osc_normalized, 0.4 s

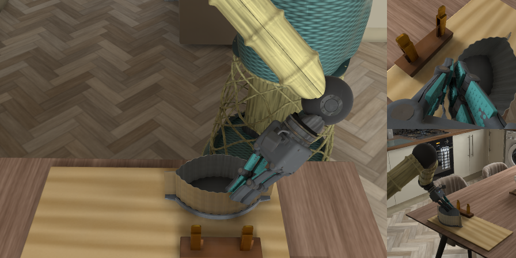R 721 53 82, 51 -44 -74, -69 -73 -4, 7. Camera 1210 147 710, -67 -27 -69, -39 92 2

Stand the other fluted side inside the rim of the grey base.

[-0.001, 0.001, -0.035, 0.000, 0.000, 0.000, 1.00]
